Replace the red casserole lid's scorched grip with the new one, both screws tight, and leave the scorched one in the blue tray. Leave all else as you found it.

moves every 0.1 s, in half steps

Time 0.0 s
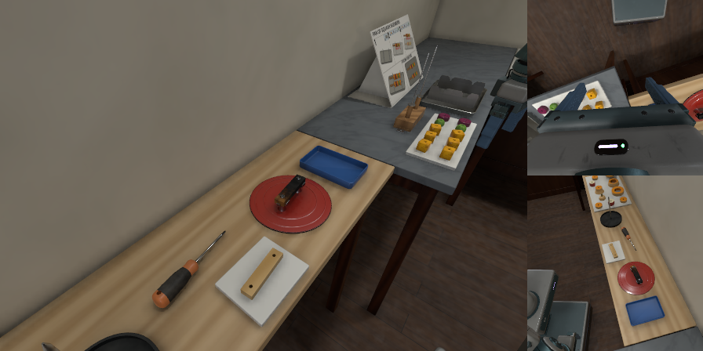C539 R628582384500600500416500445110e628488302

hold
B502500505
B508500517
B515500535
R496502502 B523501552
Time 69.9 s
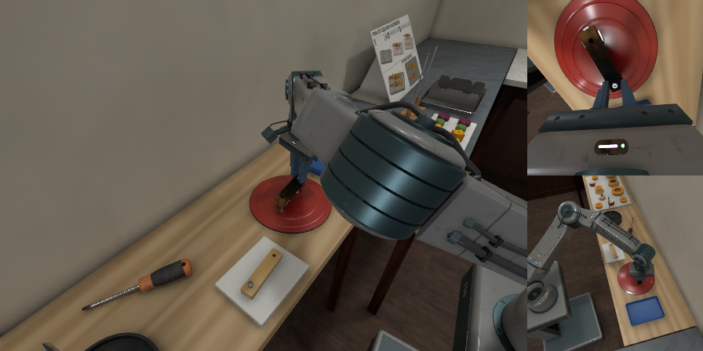C539 R519612387500600500454500589021e526538300

R500500500500624500500
R500500500500624500500e483538493
R500500500500624500500
R500502500500622500500e487534497
R500502500500614500500
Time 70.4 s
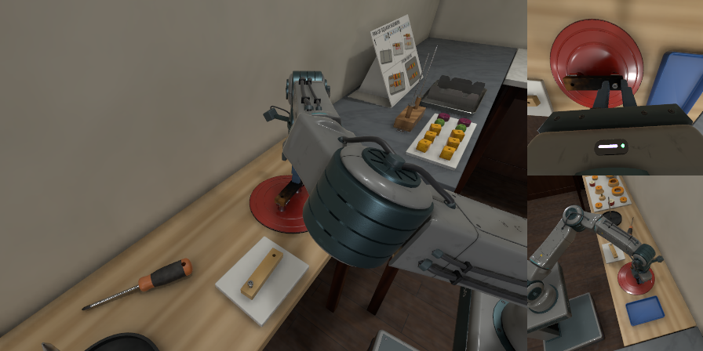C539 R520612387500600500550500586021e522547299

R500500500500574500500
R500498500500530500500
hold
hold
R500500500500448500479e501496502
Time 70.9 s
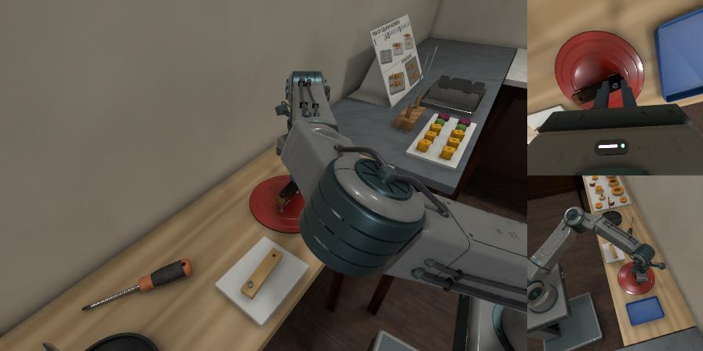C539 R519612387500600501583499556021e521549298

R500500500500398500500
R502500499500378500500e512468505
R503500501500378500500
R501500502500376500500e514468506
R500500500500376500500
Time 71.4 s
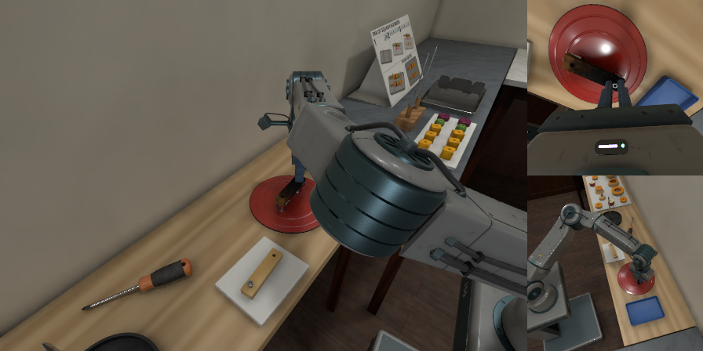C539 R520612387500600500495500600010e524542299

R500500500501376502500e516466505
R500500500501376502500
R500500500500376500500e521464510
R500500500500376500500
R500500500500376500500e523464511
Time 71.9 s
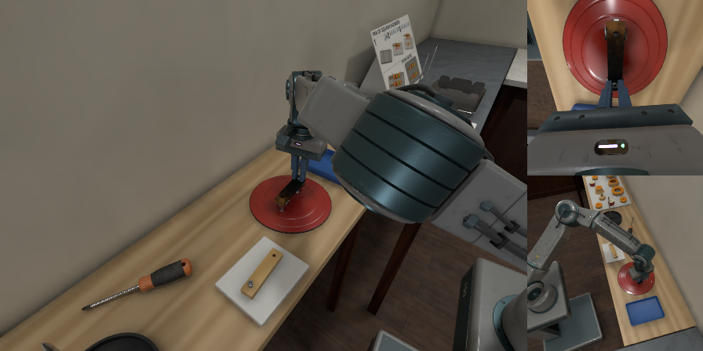C539 R520612387500600500413500549010e529532301

R502500499500376500500
R502500499500376500500e525464514
R502500499500376500500
R502500499500376500500e529466517
R503500501500376500500
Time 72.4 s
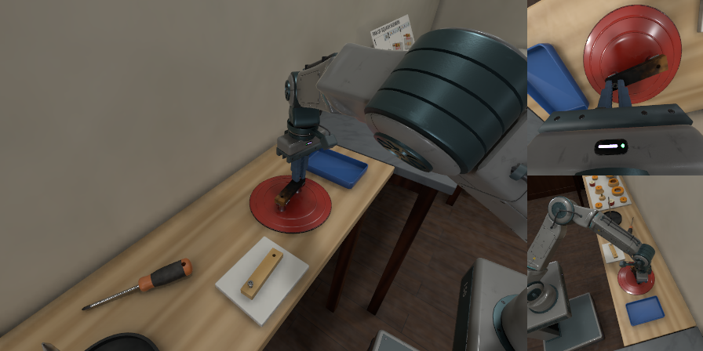C539 R519612387500600500418500442010e536522305

R503500501500376500500e530468521
R504500500500378500500
R504500500502378499500
R504500500500376500500e531474522
R505500502500376500500
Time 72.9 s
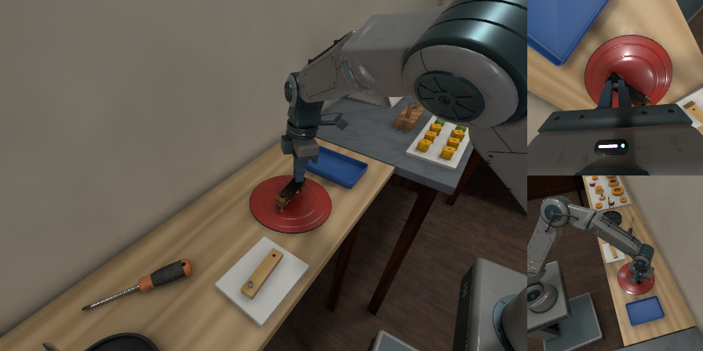C539 R519612387500600500527500404010e545514311

R504500503502376499500
R504500503502376499500e532478524
R504500503502376499500
R504500503502378499500
R504500503500394500511
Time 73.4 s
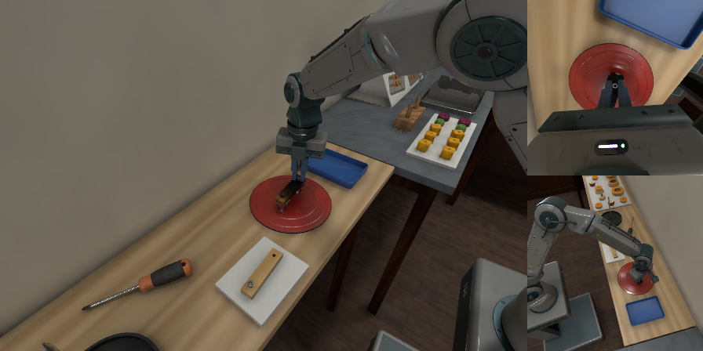C539 R519612387500600500599500483010e554508318

R504500503500476500500
R501500502500566500500
R499502498500614500500e468516476
R500502500500614500500
R500502500500574500500
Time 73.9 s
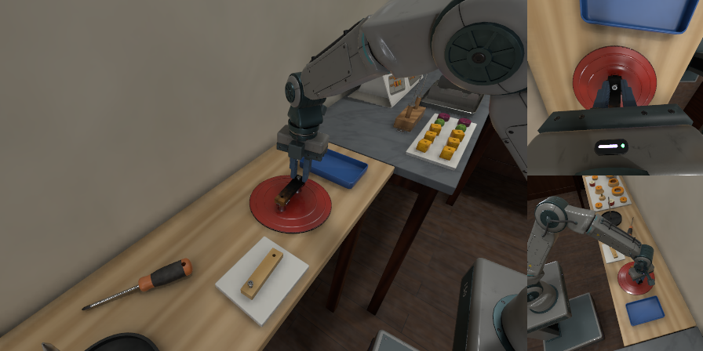C539 R520612387500600500582500443021e551510316

hold
hold
hold
R500500500500500500500
R497498499500492500479
R497498499500450500500
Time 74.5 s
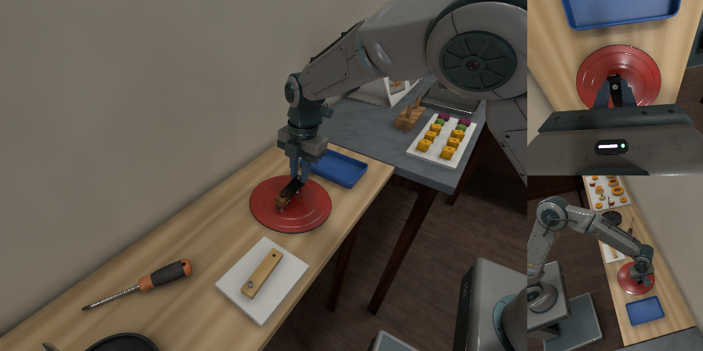C539 R519612387500600500576500435019e550510315

R500500500500406500500e522488518
R500500500500382500500
R500500500500394500511
R500500500500476500500
R500500500500566500500
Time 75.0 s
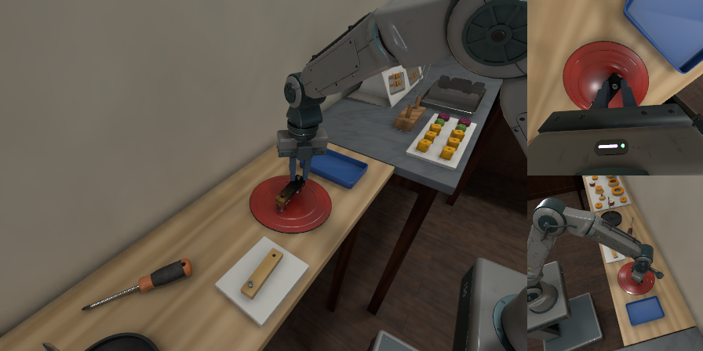C539 R519612387500600500600500500021e556507320

R499500498500614500500
R500500500500614500500e471516477
R500500500500574500500
hold
hold
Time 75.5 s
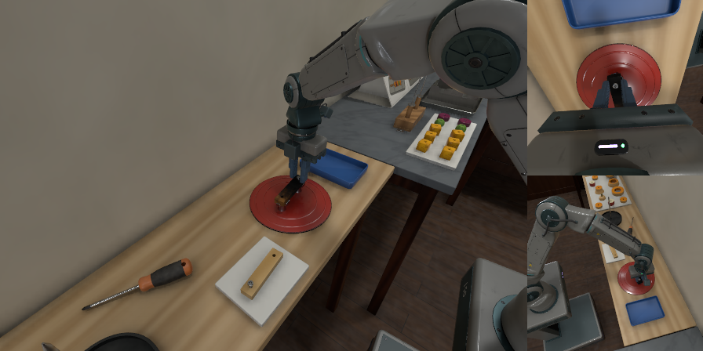C539 R519612387500600500574500433021e551510316

hold
R500500500500500500500
R502500499500500500479
R503500501
hold
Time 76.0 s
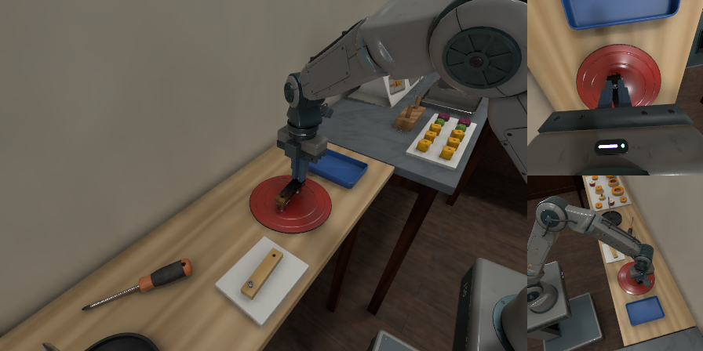C539 R519612387500600500574500433010e551510316

hold
R500502500500492500500
R500502500500452500500
R500500500500406500500
R501500502500382500500e528486524
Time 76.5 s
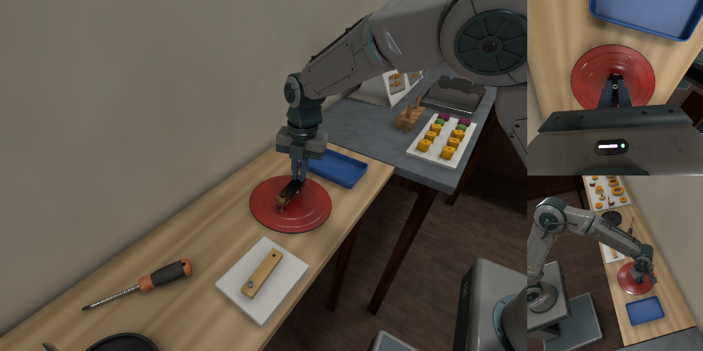C539 R519612387500600500596500472010e554508318

R501500502500386500500
R500498500500426500500
R502494499
R502488499500496500500
R503482501
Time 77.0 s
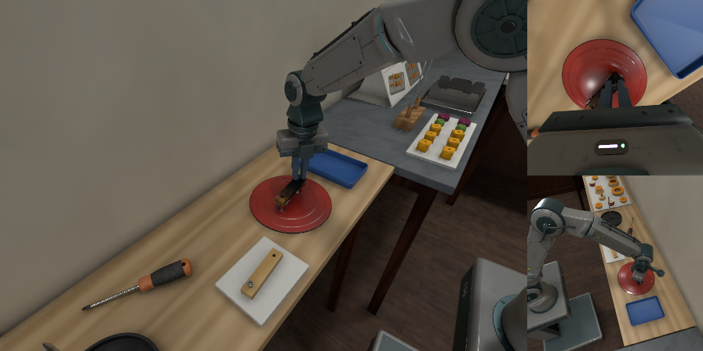C539 R519610387500600500599500516010e558506321

R501472502
R497464495500504500500
R489464470500522500500
R481472440500546500500e500484446
R470484408500578500500e493484428
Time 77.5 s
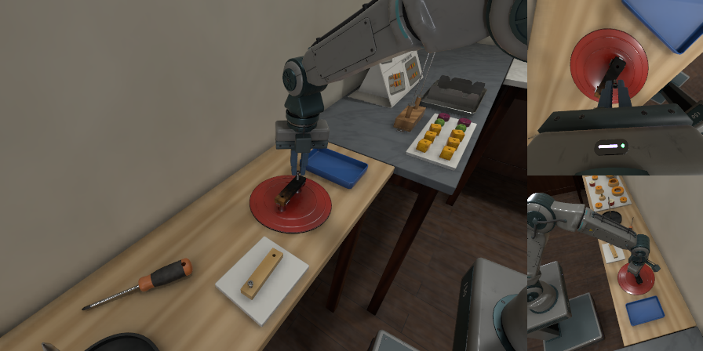C539 R518603381500600500600500499010e560503315

R462494387499604498500e491486415
R460498379499616498500e492490412
R459500377497618499500e494496411
R459504377498618501500e494502411
R462510383499614498500e490508413
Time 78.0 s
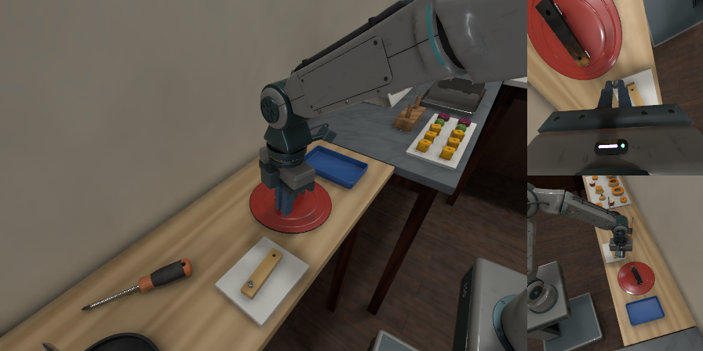C539 R506602347500600500544500410010e558500292

R469526402499600498500e483516426
R476540425499578498500e476522443
R487530460498546501500e484516468
R496512487
hold
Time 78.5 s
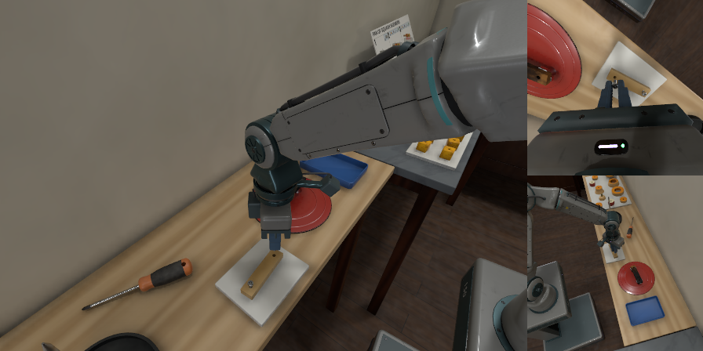C539 R502608334500600500498500400010e555504279

hold
R497516499502500499500
R496530500
R496528500
R497516499
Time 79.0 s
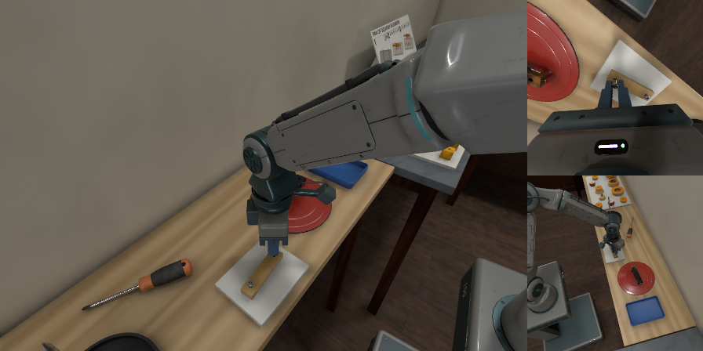C539 R501613334500600500498500400010e552506279

R500510500
R500514500
R500514500499500498500
hold
hold
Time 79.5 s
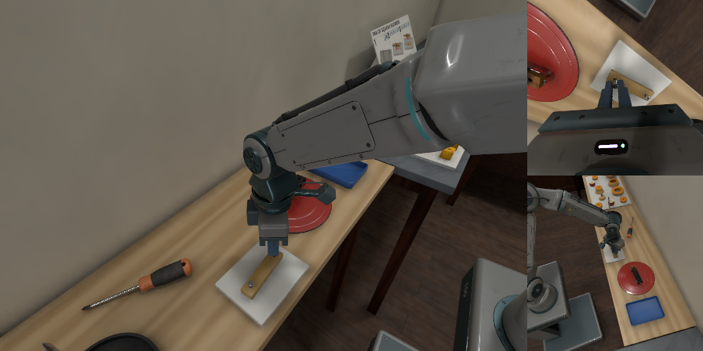C539 R501613334500600500498500400010e552506280

R500500500
R500488500
R501486502
R503490501
hold
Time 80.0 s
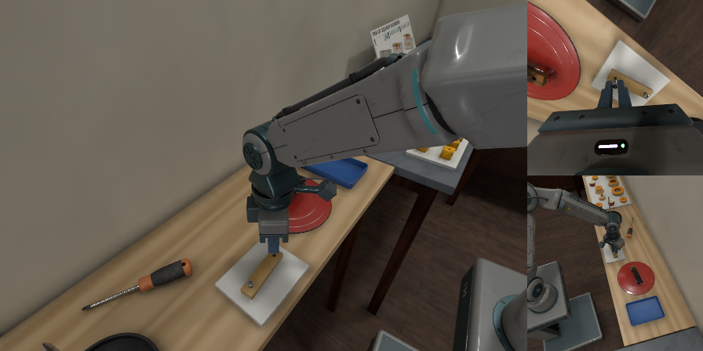C539 R501611334501600500498500400010e553506280

hold
R502502499
R502506499
R502508499
R502508499
R501510502
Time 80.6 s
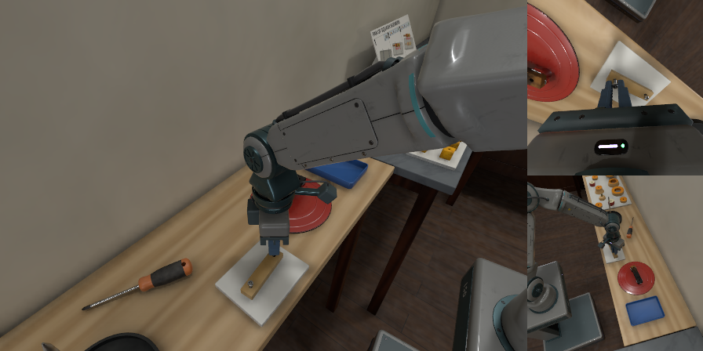C539 R501612334501600500498500400010e552506280

R501512502
R500508500
hold
hold
hold
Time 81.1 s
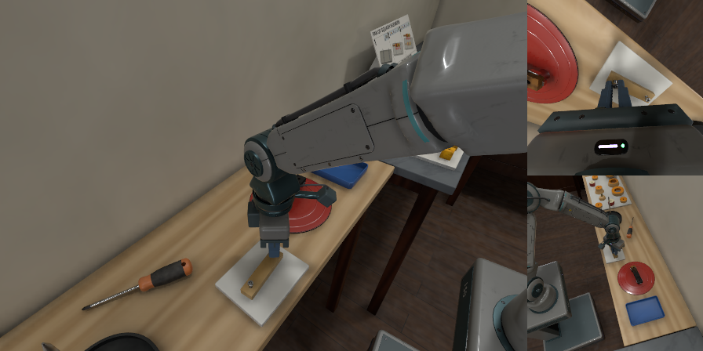C539 R501614334501600500498500400010e552506280

R500508500
R500514500
R500512500
R500502500500500500511
R501496502
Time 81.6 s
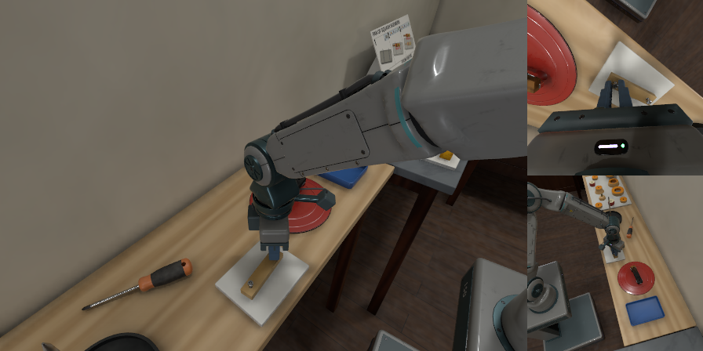C539 R501616334501600500498500400011e551507280

R501488502e504496496
R502460504500494500500e520486495
R504436512500482500523e531474505
R515444553501460502500e524476535
R524472593498440501500e507486564
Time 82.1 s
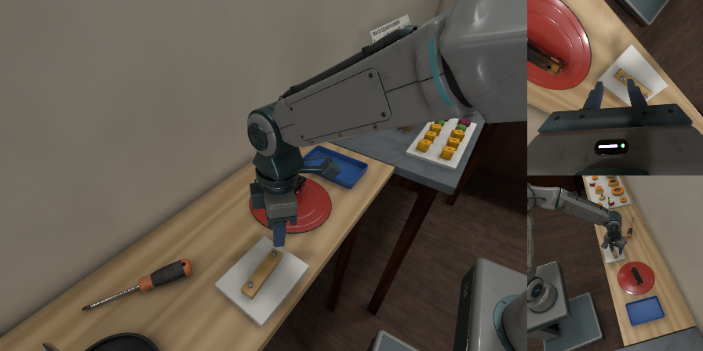C539 R503605341500600501518501402044e555503282

R530494615500430500500e497498580
R531498616500426500500e496504582
R532498614500426500500e495508580
R529500611500432500500e496510578
R525504599501444502500e496514569
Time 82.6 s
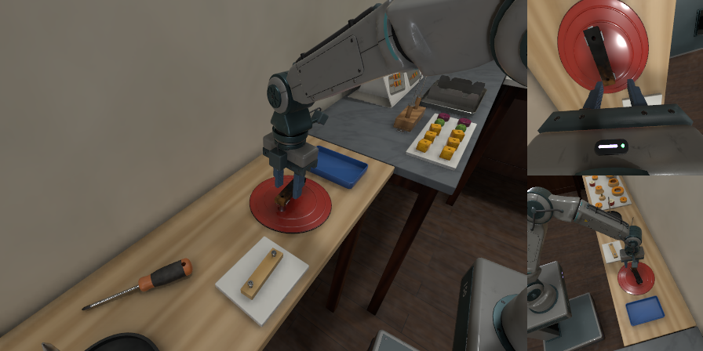C539 R511605371501600499573499432044e554504303

R521506579501458502500
R513506545500478500500
R504502516
hold
R500500500503500501500
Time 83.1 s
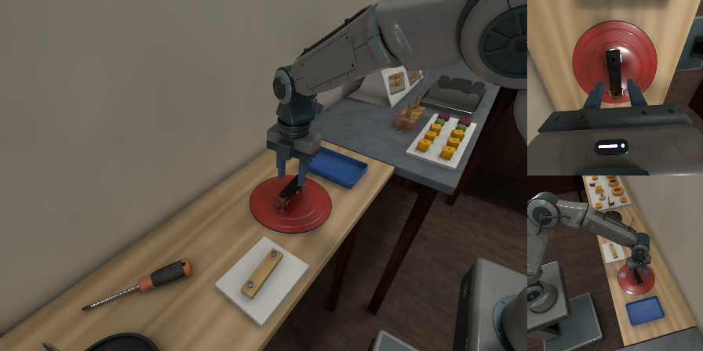C539 R513606379500600499582499443044e554506311

hold
hold
R499528498
R499554498
R499550498
